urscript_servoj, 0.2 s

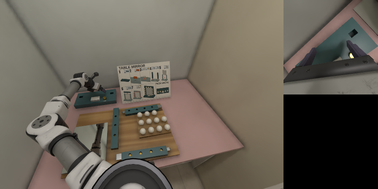R joints -52 86 95 61 82 56 24, 947 199 88, 45 -20 -87, -48 -88 -5, 100. Torso joints 668. Base. Head -12 44. Camera 250 -16 663, 70 -14 -70, -20 -98 0
servoj([-0.9147, 1.5018, 1.6504, 1.0644, 1.4381, 0.9732, 0.4118])
rq_move(24)
set_torso([0.668])
set_base([0.000, 0.000, 0.0000])
set_head([-0.2042, 0.7763])

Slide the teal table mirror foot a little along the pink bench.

servoj([-0.8902, 1.5065, 1.6844, 1.0377, 1.4978, 0.9020, 0.2220])
set_base([0.000, 0.000, -0.0001])
